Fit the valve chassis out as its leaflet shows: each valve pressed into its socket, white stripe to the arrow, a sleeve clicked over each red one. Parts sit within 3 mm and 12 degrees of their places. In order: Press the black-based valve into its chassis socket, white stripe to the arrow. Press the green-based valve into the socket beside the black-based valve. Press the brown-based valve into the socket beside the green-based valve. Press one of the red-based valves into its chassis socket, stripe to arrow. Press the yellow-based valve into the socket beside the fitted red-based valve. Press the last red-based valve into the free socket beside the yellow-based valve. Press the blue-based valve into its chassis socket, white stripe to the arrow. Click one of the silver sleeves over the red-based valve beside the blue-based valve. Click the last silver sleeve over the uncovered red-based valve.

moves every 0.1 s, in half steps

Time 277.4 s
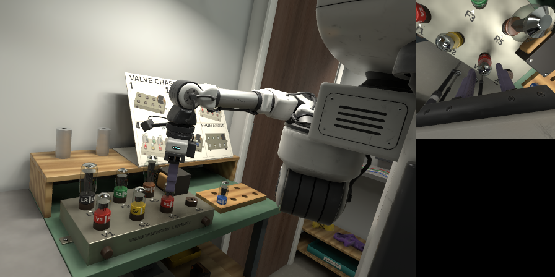C512 R488568407499600500496500600042e572509442

R547458525
R567478538500498500500
R578500551500496500500
R580514560500494498500
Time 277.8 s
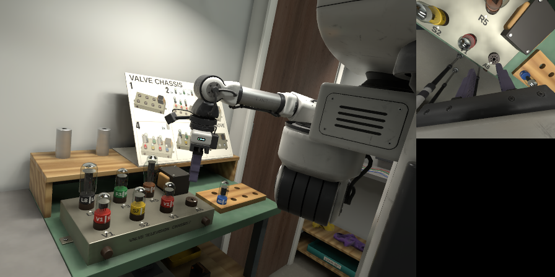C512 R501563415498600500494500600042e589512436

R577520567
R571522572500496498500
R566524577500496498500
R561524580500496498500
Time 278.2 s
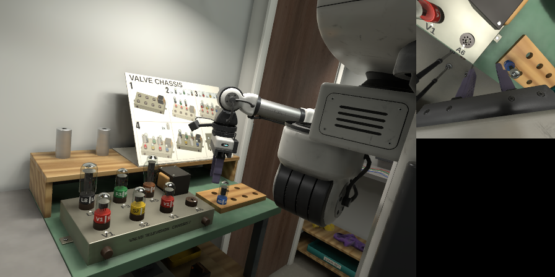C512 R518568432499600500491500600042e606521429

R553522580500496500500
R545520578500496500500
R533516561
R520510539502498499500
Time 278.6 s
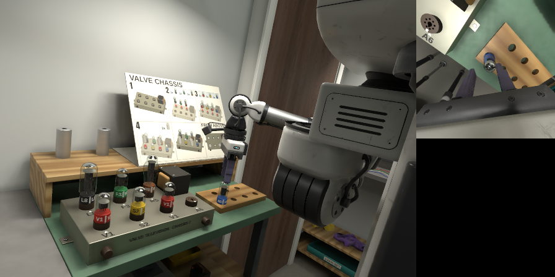C512 R526572446499600499488501599042e613527424

R506504518
hold
R500500500
hold
R500502500
R500514500
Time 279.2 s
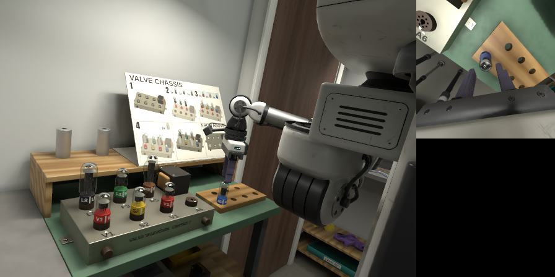C512 R527572447499600500488500599042e613527424

R500530500499500498500
R500548500
R500560500
R500552500
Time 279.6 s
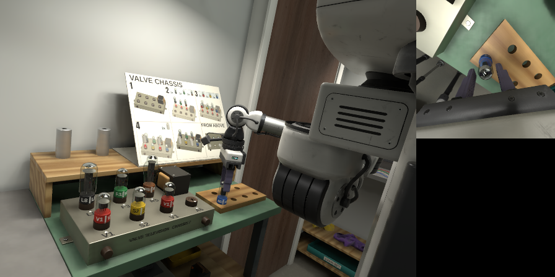C512 R527581447501600500488501599042e613532424

R500536500
R500518500
hold
hold
